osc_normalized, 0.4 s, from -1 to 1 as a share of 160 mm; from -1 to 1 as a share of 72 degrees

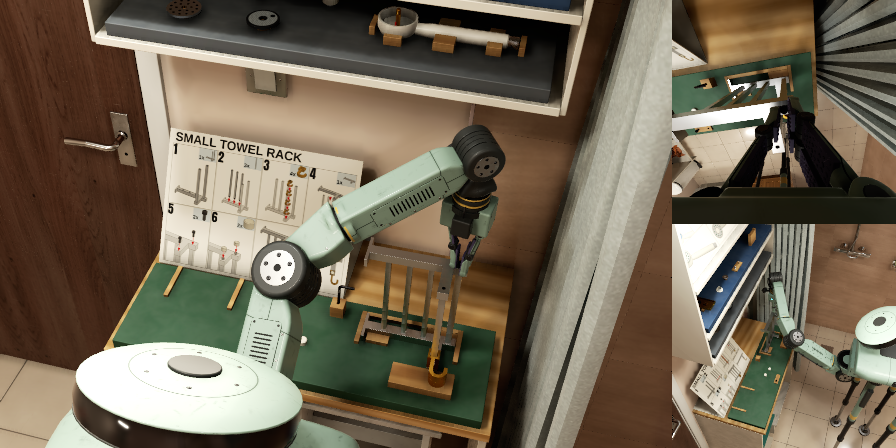R 722 -262 281, 1 0 -100, -19 -98 0, 8. Base. Camera -354 -265 1375, 71 15 -69, 22 -97 1

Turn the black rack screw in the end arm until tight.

[0.024, 0.023, -0.001, -0.002, 0.003, -0.712, 1.00, 0.000, 0.000, 0.000]
